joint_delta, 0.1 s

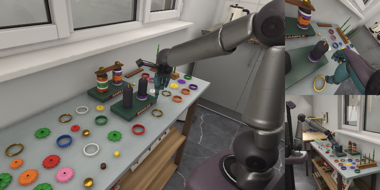R joints -32 12 -24 110 -37 38 74, 520 12 94, 0 0 -100, 78 -63 0, 65, tips 15 7 124, 21 87 125, 4 86 126, -12 87 122, -27 89 109. Torso joints 468. Base. Camera -56 505 536, 69 -49 -53, -54 -84 8

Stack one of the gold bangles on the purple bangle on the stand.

R431507489567431515673501t500500500m500500500r500501500l500501500 B500500500
